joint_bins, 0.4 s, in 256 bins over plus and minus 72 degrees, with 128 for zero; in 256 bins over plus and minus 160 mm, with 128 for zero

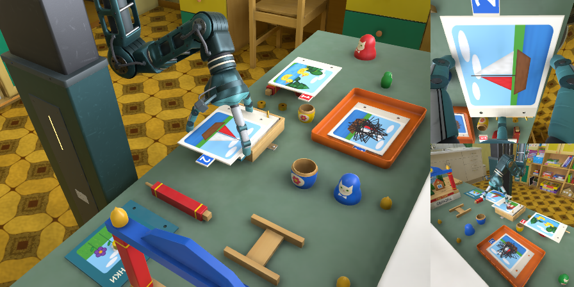R joints 80 -5 127 -24 -89 -147, 89 -302 101, 0 0 -100, 49 87 0, 148, tips 0 -93 147, 81 47 147, -80 46 146. Torso joints 673. Base. Camera -512 -761 670, 60 50 -63, 60 -80 -7

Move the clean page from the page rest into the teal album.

116 120 129 122 129 140 255 128 128 128 128 128 128 127 129 128 128 128 128 128
